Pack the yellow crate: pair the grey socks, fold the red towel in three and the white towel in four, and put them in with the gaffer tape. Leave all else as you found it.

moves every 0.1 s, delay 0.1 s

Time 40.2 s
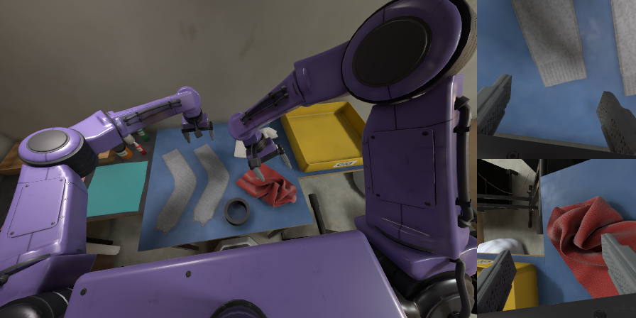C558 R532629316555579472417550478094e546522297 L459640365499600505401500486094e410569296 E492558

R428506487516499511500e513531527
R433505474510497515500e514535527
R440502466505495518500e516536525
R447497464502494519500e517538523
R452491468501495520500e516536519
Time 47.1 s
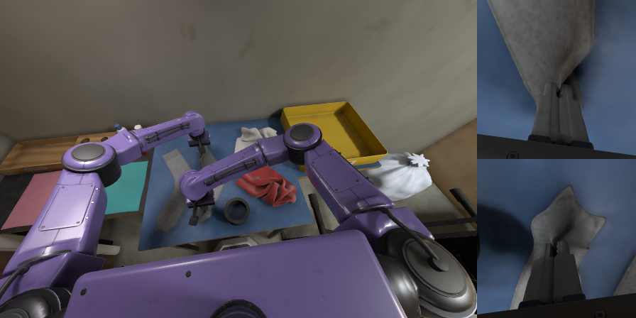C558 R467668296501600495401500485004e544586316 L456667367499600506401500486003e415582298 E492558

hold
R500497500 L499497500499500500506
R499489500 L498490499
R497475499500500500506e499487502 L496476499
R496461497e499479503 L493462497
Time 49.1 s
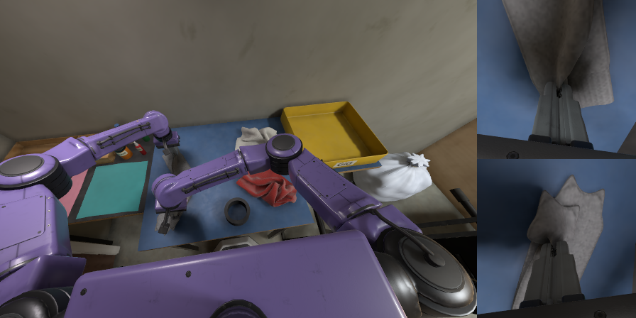C558 R436661289472596494406471483004e532590311 L423663360500600504401500483004e394577286 E492558

R491509499500500503500 L491512498
R495505500 L495506499
hold
hold
hold
hold
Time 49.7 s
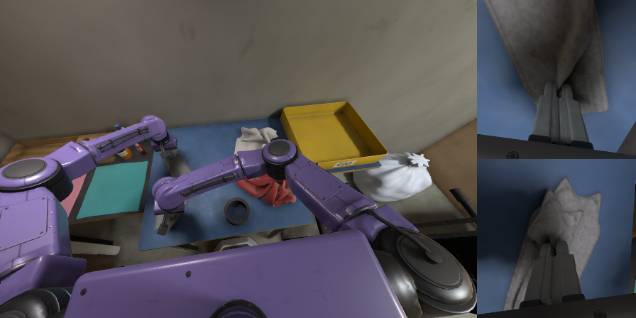C558 R433664288469595494407468483004e530594309 L420667360500600505402501483004e393579285 E492558

R500500500
hold
R500500500500500500522 L499502500500500501540
R500498500 L499500500
R502493501500500500511 L500495500
R505483502 L500484499e496494498
R509475503500498500504 L496472499500502500500e491488493
R511468505501493500500 L489459498501505500500e485485488
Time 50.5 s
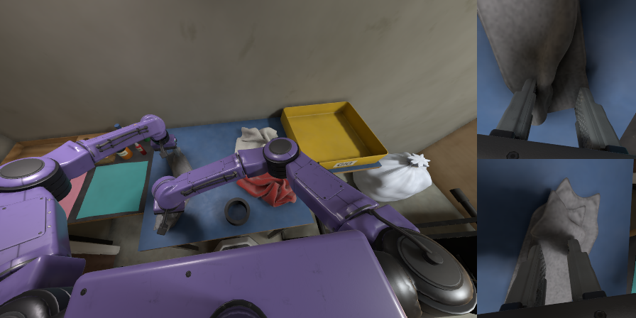C558 R434662288469595494407468483027e531592309 L419665360499600505401500483044e392578284 E492558

R511469509503486499504 L477454496502510500500
R509475515505477498500 L464454494504515500500
R506484519507471497504e502494502 L453458493505520500500
R503492522508465496500e497501498 L446463492506523500500
R501496522509463496504e494503496 L447467492505523500500
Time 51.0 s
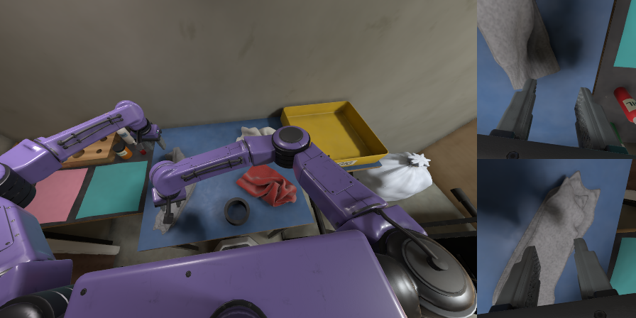C558 R438649293472596492414471459039e535585313 L408645358500600510400500500044e382571275 E492558

R501499523509461496500e492501496 L455474492504519500500
R502499524509461497504e491501496 L467480495503514500500
R502499524509461497500e491500496 L480488497502509500500
R502499524509461497503e490501495 L490493499
R502500524510461496500e489502494
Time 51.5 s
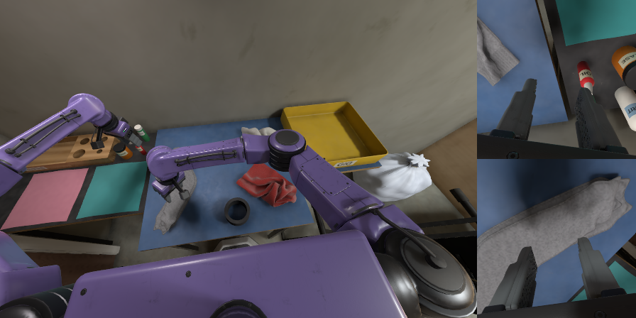C558 R439649304482598491452484414047e532587311 L389634355504599516404499527044e376569264 E492558

R502502524509463497500 L499500500500500500500
R501506526508468497500
R502511527506474498500
R502516526505482498500
R502518522503490499500
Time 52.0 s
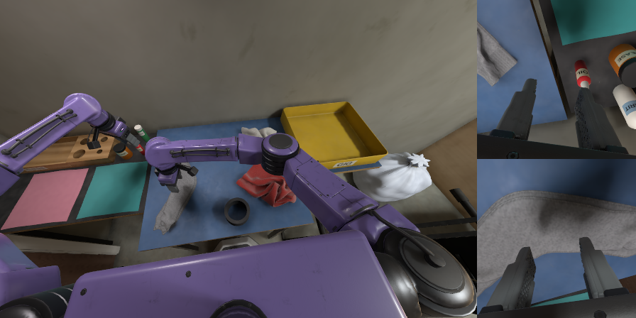C558 R439651315491599496504497400050e528588309 L388634355504599516404500529044e375569264 E492558

R501516516502496500500e496509496
R501512511e499509497
hold
R500502502
hold
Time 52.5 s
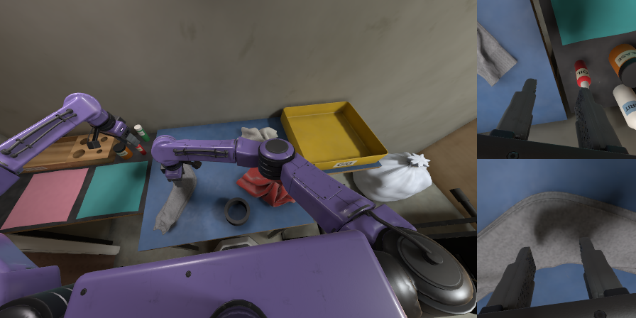C558 R440657322492600498513499401050e526591307 L388634355504599516404500529044e375569263 E492558

hold
R500509501
R500517501
R500522500
R500520499
R500517500
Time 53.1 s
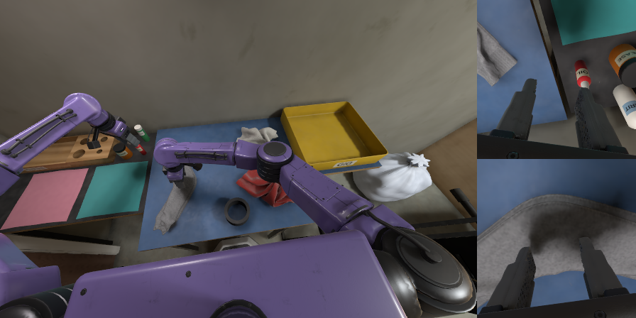C558 R440662323492600498512499401050e525593306 L388634355504599516404499529044e375569263 E492558

R501511500
R500506500
hold
hold
hold
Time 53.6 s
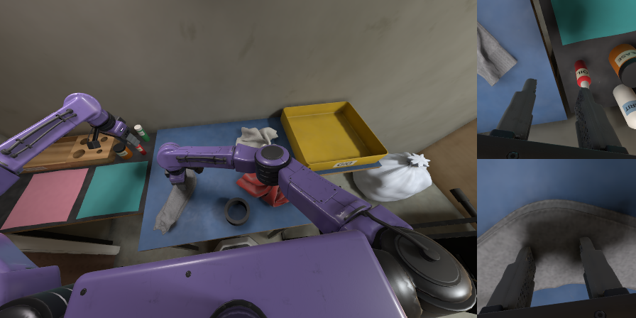C558 R440667323492600499513500401050e524595305 L388634355504599516404499529044e375569264 E492558

R501501500
hold
R501502500500500500495
R500502499
R500503499500500500495
R500503500
R500502500500500500495
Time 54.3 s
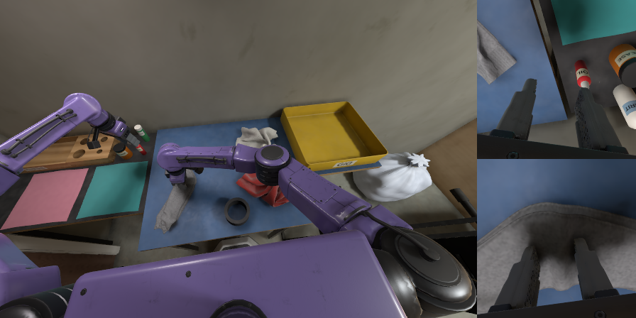C558 R440667323492600499513500401040e524595305 L388634355504599516404499529044e375569264 E492558

hold
R500503500499500500495
hold
R500503500500500500495
hold
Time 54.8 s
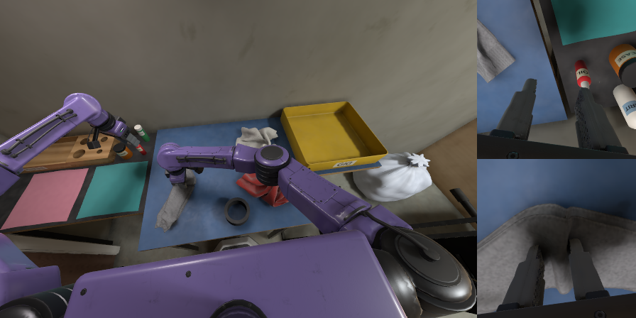C558 R440667323492600498513499401025e524595305 L388634355504599516404499529044e375569264 E492558

R500503501500500500495
hold
R500503500499500500495
hold
R500503500500500500495
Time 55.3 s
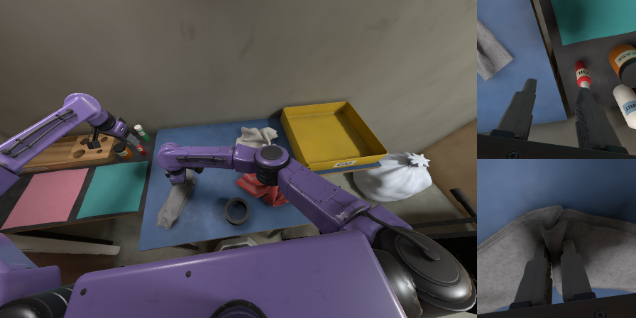C558 R440667323492600498513499401016e524595305 L388634355504599516404499529044e375569264 E492558

hold
R500503500500500500497
R501501500
R503495501500500499497
R506486501500500497500
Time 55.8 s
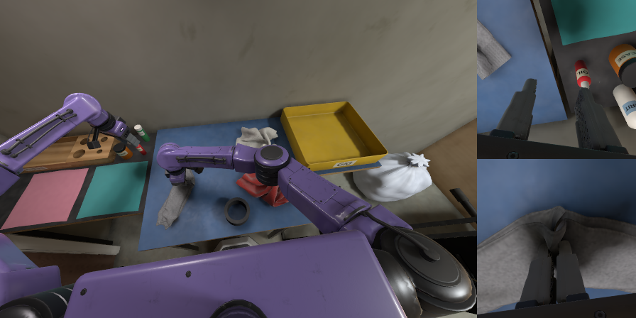C558 R440667323492600498513499401007e524594305 L388634355504599516404499529044e375569264 E492558

R511471502501501493500
R516456502501501490500e502477508
R522444503502501488500e504469511
R528439505502501487500e508465512
R536440507502501487500e515463514
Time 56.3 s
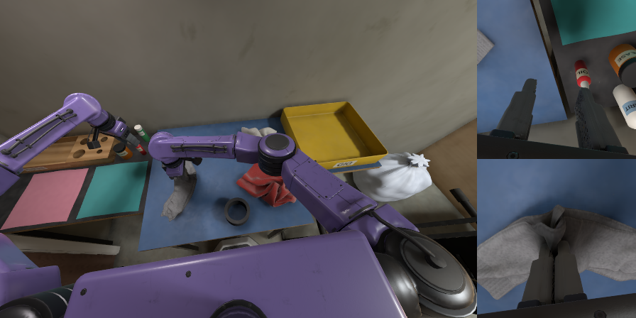C558 R446650324504600501512500401007e526587308 L388634355504599516404500529044e375569264 E492558

R544444509501501488500
R552449511500500490500
R557453513500500491500e540463515 L503499499500501500497
R561456514500500492500e544466513 L508497494500503500500
R562457514500501492500e545468509 L515496488500506500497
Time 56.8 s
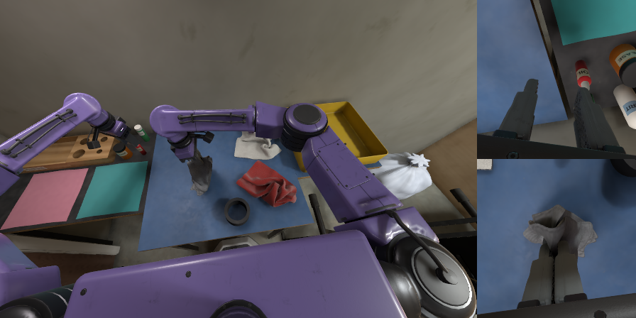C558 R467626328519598503511501401007e538569315 L389633355505599516404500529041e375568263 E492558

R562456514500501492500e544465505 L525492479501510500500
R562458514500500492500e543465500 L536492470500514500497
R562460516500500492500e544467496 L547488462500518500500
R562464518500500493500e544473494 L552486458500521499497
R564471522500501494500e545481493 L551486459500521499500
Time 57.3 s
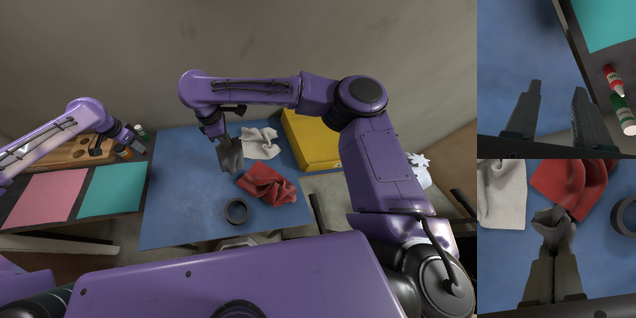C558 R495608335530595504511500401007e559555318 L403630343507598516412499547031e372568257 E492558

R565479526500500495500e546489492 L545488464499518499500
R566487530500500496500e546497491 L534492473499514500500
R567492533500500497500e546504490 L523495482499509499500
R567496535e544505488 L512497491499505499500
R567497535500500498500e539503487 L505498496
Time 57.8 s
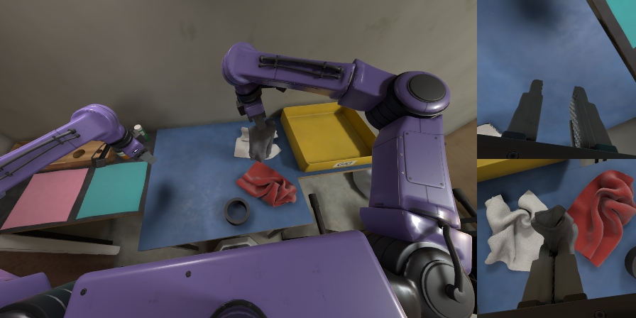C558 R524600348535594504511500401007e580551314 L419626330511598514425499566031e370568251 E492558

R567497535500500497500e535506487
R568496535e532509487
R568497535500500498500e528507487 L500500500500500500500
R568497536500500498500
R567497536501500498500
